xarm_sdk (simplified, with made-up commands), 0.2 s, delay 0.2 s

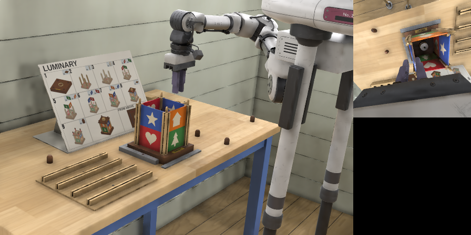R 567 135 1053, 0 0 -100, -13 99 0, 18. Base. Camera -516 1288 1509, 64 -69 -33, -71 -70 7
arm.set_servo_cartesian([566.8, 134.7, 1052.8, 180.0, -0.2, -172.7])
arm.set_gripper_position(139)
base.move(0.0, 0.0, 0.0)

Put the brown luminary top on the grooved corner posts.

arm.set_servo_cartesian([566.9, 134.8, 1052.6, 180.0, -0.1, -172.6])
base.move(33.1, -27.5, 0.0)
